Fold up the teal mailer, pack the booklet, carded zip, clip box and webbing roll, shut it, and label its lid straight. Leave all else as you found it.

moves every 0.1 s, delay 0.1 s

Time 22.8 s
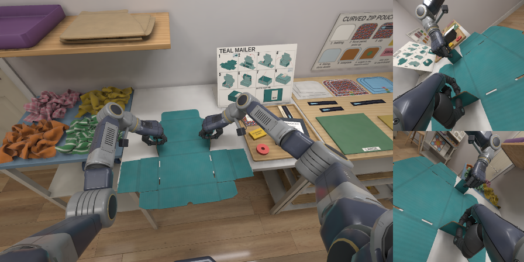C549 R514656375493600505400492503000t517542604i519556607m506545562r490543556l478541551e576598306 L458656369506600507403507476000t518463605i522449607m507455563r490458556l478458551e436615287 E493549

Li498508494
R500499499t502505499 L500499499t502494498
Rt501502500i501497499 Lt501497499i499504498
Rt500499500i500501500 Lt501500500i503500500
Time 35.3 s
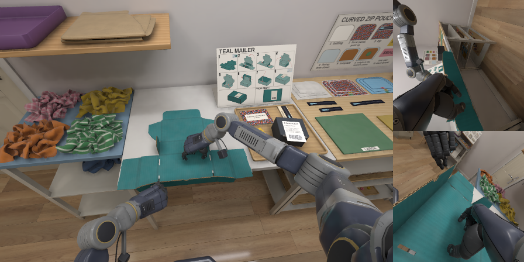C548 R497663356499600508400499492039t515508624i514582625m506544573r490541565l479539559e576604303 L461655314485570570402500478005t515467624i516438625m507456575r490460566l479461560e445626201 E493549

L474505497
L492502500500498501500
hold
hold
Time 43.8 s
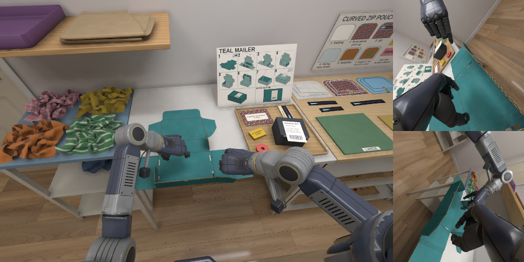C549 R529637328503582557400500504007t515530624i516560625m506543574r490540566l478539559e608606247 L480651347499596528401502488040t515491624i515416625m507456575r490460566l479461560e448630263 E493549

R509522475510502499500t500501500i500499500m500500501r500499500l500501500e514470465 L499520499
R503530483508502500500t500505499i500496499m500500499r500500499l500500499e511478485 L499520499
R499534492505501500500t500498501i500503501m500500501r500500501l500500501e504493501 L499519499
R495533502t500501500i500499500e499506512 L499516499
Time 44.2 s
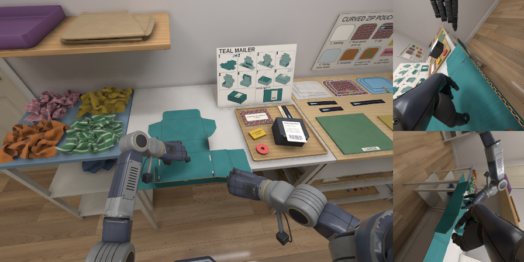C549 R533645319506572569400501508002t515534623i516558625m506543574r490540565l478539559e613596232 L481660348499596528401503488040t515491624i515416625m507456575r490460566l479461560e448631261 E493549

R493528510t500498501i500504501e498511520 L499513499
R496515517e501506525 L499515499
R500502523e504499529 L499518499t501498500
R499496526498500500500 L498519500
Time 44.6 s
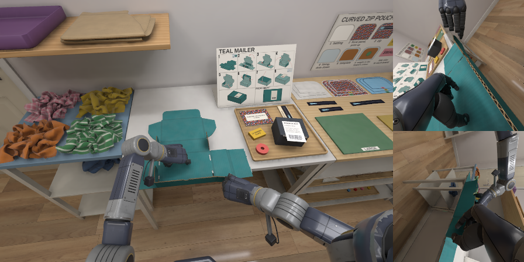C548 R532657324506571570400501508004t515533624i516561625m506544574r490540566l478539560e612599241 L481663348498596529401502487041t513493624i515416625m507456575r490460566l479461560e448632261 E493549

R497495528496500500500i499500500 Lt503496501
R492495527494500500500e501493539 Lt504495501i501499500
R486494524491500501500e497493542 Lt505495501
R481494520488500501500 Lt505494501
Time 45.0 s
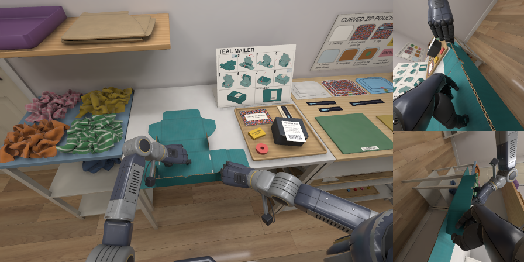C548 R530655335506575566400501508004t515532624i516560625m506544574r490540566l478539560e614596258 L481664349498596529401502487042t512494624i514417625m507456575r490460566l479461560e448632261 E493549

R477494516486500501500i499503501 Lt505493502i501498501
R473495511487500501500 Lt506493502
R472499504488500501500i499506501 Lt506492501
R474502497490500500500i499505501 Lt504496501i500499500
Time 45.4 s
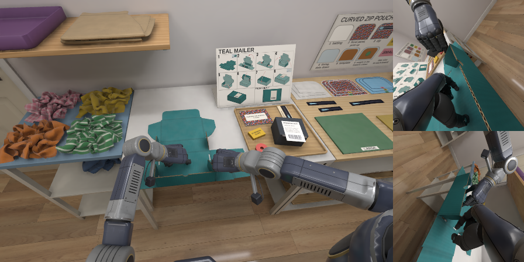C548 R521652340504586551400500508004t515532624i516559625m506544574r490540566l478539560e610590279 L481663349497596530401501487042t513493624i515417626m507456575r490460566l479461560e447632261 E493549

R477503493492500500500 Lt503494500i501506500m500500499r500500499l500500499
R480505489493501500500 Lt502489500i501512499m500500497r500500497l500500497
R483507486495500500500 Lt502485500i501515499l501500497
R486508483496500500500 Lt502485500i501513499m500500497r500500497
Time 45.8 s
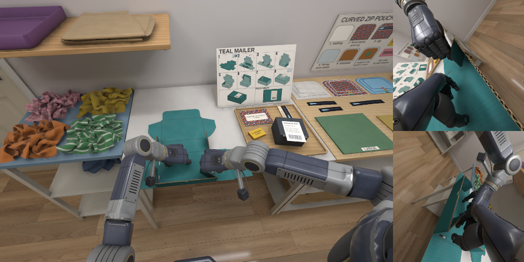C548 R511654336504592538400501508006t515532624i515563626m506544574r490540566l478539560e605592287 L481663349497596529401501487042t513494624i515417625m507456573r490460565l479461559e448632261 E493549

R489508482497500500500 Lt502487500i501507500m500500497r500500497l501499497
R493505489i500500499 Lt502489500i501501500m500500497
Lt502491500i501499500m500500497r500500497l500500498
Ri500499499 Lt502493500i501498500m500500497r500499498l500499498
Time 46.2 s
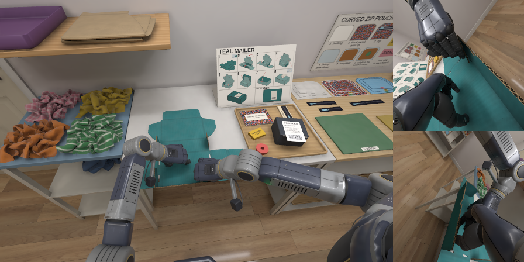C548 R507656329503594535400501508006t515532624i515563626m506544574r490540566l478539560e603597286 L481663349497596529401501487038t513492624i514423625m507456569r490460561l479460555e448632261 E493549

Ri500499500 Lt502495500i501497500l500499499
Rt500503499i500498499 Li501496501m500500501r500499501l500500501
Rt501508498i501494498m500500497r500500497l501500498 Lt502496501m500500503r500500502l500501502
Rt501506499i501496499 Li501495501r500500503l500501503
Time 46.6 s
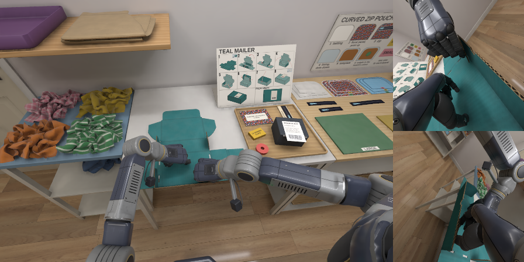C548 R507657329503594535400501508004t515533624i516561625m506544574r490540566l478539560e603597285 L481664349497596529401501487038t513492623i514422625m507456568r490459560l479460554e448632261 E493549

Rm500500497r500500497l501500497 Lt502497501m500500503
Ri500499500m500500497r500500497 Lr500500502l501500502
Rm500500497r500500497l500500498 Lm500500502r500501502
Rt500499500i500500501m500500497r500501498l500500498
Rl500501498 Lm500500501l500500501
Lm500500501r500500501
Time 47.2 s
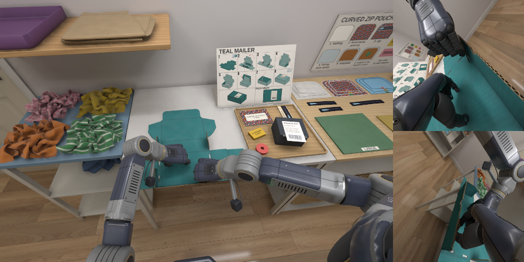C548 R507656329503594535400501508000t515538623i516557624m507544568r490540561l479539555e603597286 L481663349497596529401502487038t513492624i515422625m507456572r490460564l479460558e448632261 E493549

Rt500499500
Rt500498501i500501500m500500501l500500501 Li500494500
Rm500500502r500500501
Rt500498501i499502500r500500502l500499502
Rt500498500m500500502 Lm500500501
R499502503m500500502r500500502l501500502 L498518500
R499503504i500501500m500500502
Rr500500502
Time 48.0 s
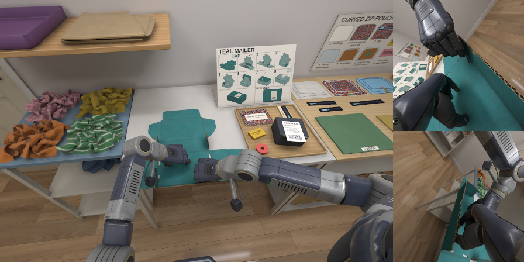C548 R507657329503594535400501508002t515534624i516559625m507544570r490541563l479539557e603597286 L481664349497596529401501487038t513492624i514422625m507456573r490460565l479460558e448632261 E493549

Rt500498501i500502501m500500502r500500502l500500502
Rm500500502
Rt500499500r500500502
R500498502t500495500i499505500m499500502l500499501
R502484504t500492500i499510500
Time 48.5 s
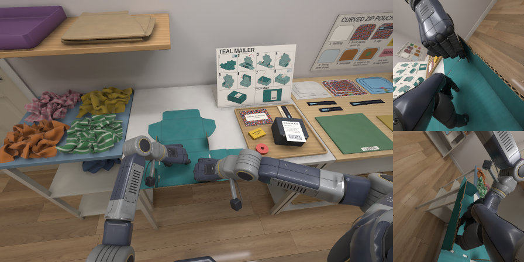C548 R507657330503594535400501508005t515532624i516562626m507544573r490541566l479540559e603597286 L481664349497596529401501487038t513492624i514422625m507456573r490460565l479460558e448632261 E493549

R505472506501500500500i499511499
R505470503502500500500i500505500
R503476496503500500500i500500499
R494491479507499499500i500498500
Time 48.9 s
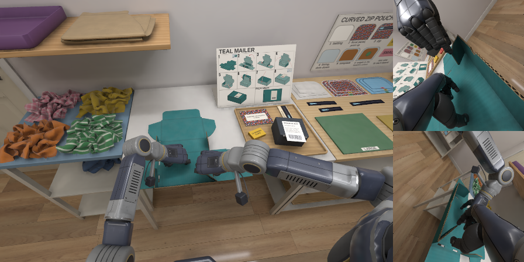C548 R509645330503593537400500508018t515525625i515571625m506544575r490541566l479539560e605592286 L481664349497596529401501487038t513492624i514422625m507456573r490460565l479460558e448632261 E493549

R486505466511498499500
R483512465512497499500
R483518474511496499500
R483529491509495500500
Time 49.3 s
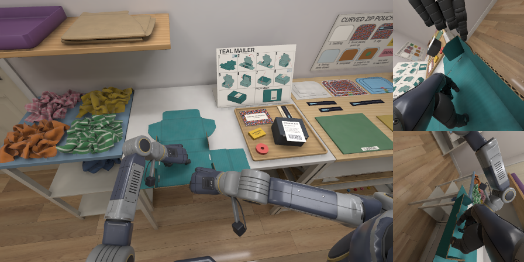C548 R503647317503586551400501504017t515524625i515570625m506544575r490541566l479539560e604602277 L481664349497596529401501487038t513492624i514422625m507456573r490460565l479460558e448632261 E493549

R485534507507494500500
R491517517502496500500
R496497522497498500500
R497489523495499500500
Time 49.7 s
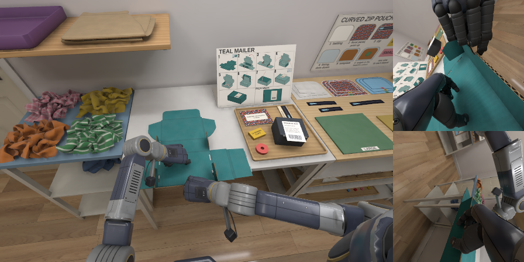C548 R498656320499582558400501498017t515524625i515570625m506544575r490541566l479539560e600609275 L481664349497596529401501487038t513492624i514422625m507456573r490460565l479460558e448632261 E493549

R499486520495500500500
R505479507495501500500
R513473497495502500500
R520470504493503500500
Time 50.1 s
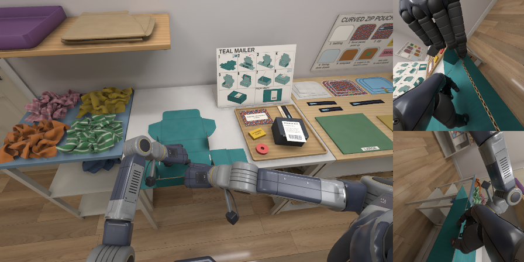C548 R500647324499586551400500498017t515524625i515570625m506544575r490541566l479539560e601600286 L481664348497596529401501487038t513492624i514422625m507456573r490460565l479460558e448632261 E493549

R523472519490502499500
R519481534489500499500
R515489545490500500500e500460519
R513492550490500500500e494478516
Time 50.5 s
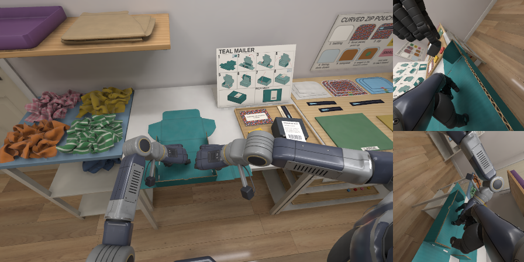C548 R509637333501592539400501500017t515524625i515570625m506544575r490541566l479539560e607580291 L481664349497596529401501487038t513492624i514422625m507456573r490460565l479460558e448632261 E493549

R511494549490499500500e490493515
R506500548492499501500e484503517
R502507548494499500500e479507520
R499511548494499500500e474509522
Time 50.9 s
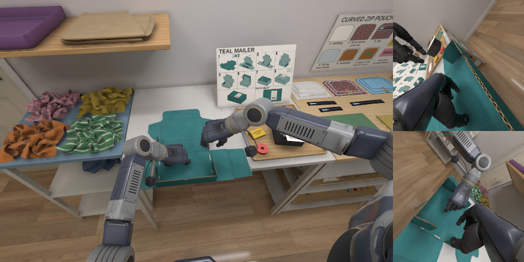C548 R514636354500596527400501499017t515524625i515570625m506544575r490541566l479539560e603576299 L481664349497596529401501487038t513492624i514422625m507456573r490460565l479460558e448632261 E493549

R497513549495499500500
R498514550496500499500
R498513544496500499500
R499507526
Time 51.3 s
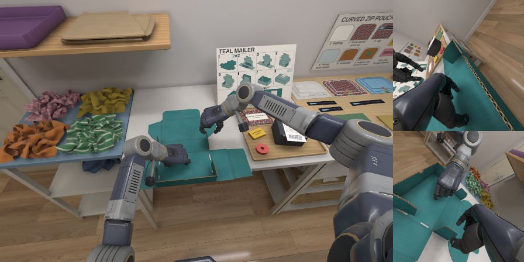C548 R514641375500598519400501497017t515524625i515570625m506544575r490541566l479539560e589580309 L481663348497596529401501487038t513492624i514422625m507456573r490460565l479460558e448632261 E493549

R500503509
hold
hold
hold
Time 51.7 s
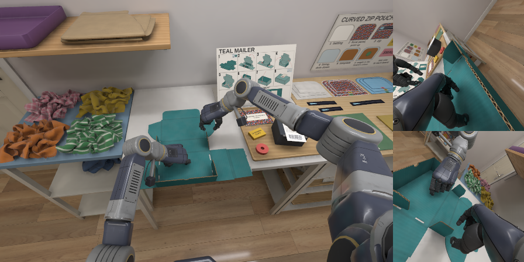C548 R513642379500598518400501497017t515524625i515570625m506544575r490541566l479539560e583581312 L481663349497596529401501487038t513492624i514421625m507456573r490460565l479460558e448632261 E493549

R499502502499500500500
R498508502
R496515501e496504500
R496518501e496505500
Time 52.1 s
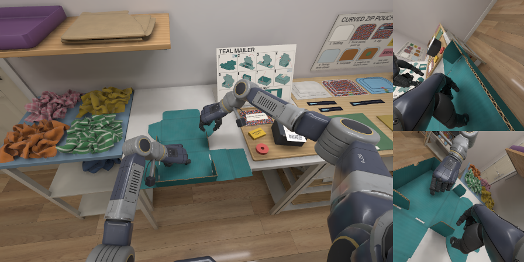C548 R513644379500599517400501497017t515524625i515570625m506544575r490541566l479539560e582582312 L481663348497596529401501487038t513492624i514421625m507456573r490460565l479460558e448632261 E493549

R496518502
R496518502
R496517502
R498510502
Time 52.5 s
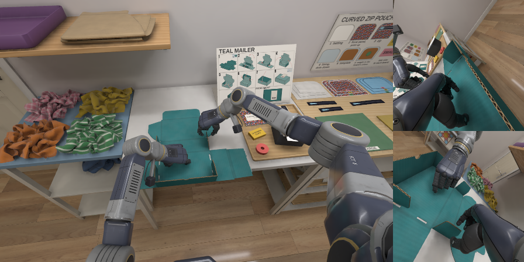C548 R511651378500599517400501497017t515524625i515570625m506544575r490541566l479539560e580585313 L481663348497596529401501487038t513492624i514421625m507456573r490460565l479460558e448632261 E493549

R499504501
hold
hold
Rt500505500i500496500
R500501502t500506500
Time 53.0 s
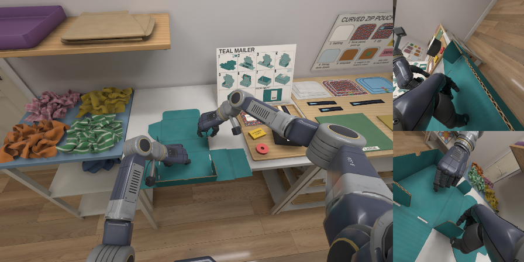C548 R511653379500598517400501497017t515524625i515570625m506544575r490541566l479539560e579586313 L481663348497596529401501487038t513492624i514421625m507456573r490460565l479460558e448632261 E493549

R501501502t500506500i500495500
Rt500505500i500495500
R501501501t500505500i500495500
R501501501t500505500i500495500
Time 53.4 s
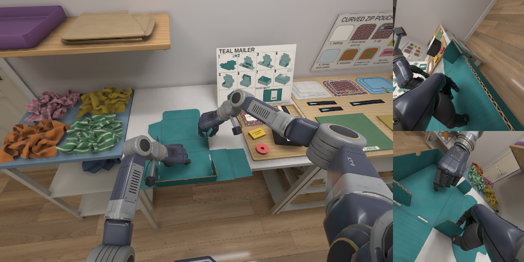C548 R512653379500598517400501497007t515532625i516564625m506544575r490541566l479539560e579586312 L481663348497596529401501487038t513492624i514421625m507456573r490460565l479460558e448632261 E493549

R501501502t500505500i500495500
R501501502t500505500i500495500
Rt500505500i501495500
R501501501t500505500i501494500
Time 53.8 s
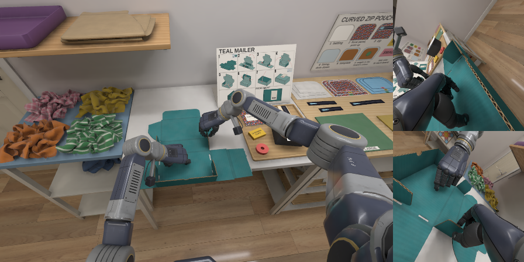C548 R512653379500598517400501497000t515538625i516558626m506544575r490541566l479539560e579586312 L481663348497596529401501487038t513492624i514421625m507456573r490460565l479460558e448632261 E493549

R501501501t500505500i501494500
R501501500501500500500t500503499i500496499
R502497493506500500500t501514495i502487495m501500498r500500498l500501498
R502494484511500500500t503525488i504477488m501500497r500500497l501500497e530497484
